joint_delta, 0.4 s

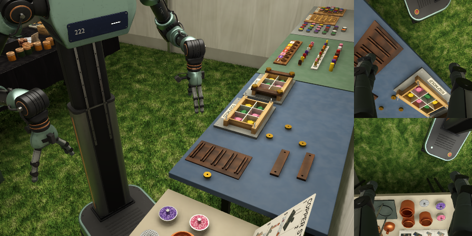R joints -28 33 132 29 -98 -91, 269 -310 192, 0 0 -100, -38 92 0, 126, tips 0 -75 146, 12 74 147, -12 74 147. L joints -29 34 132 29 -97 -3, 268 310 192, 0 0 -100, -91 42 0, 126, tips 0 76 146, 12 -74 147, -12 -74 147. Torso joints 931. Base. Camera 1168 -459 881, -67 50 -55, 62 79 -4

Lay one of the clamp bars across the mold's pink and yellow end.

R504485503487488493500m500500500 L498513495512510505500t500500499i500500500m500500500 B508542474
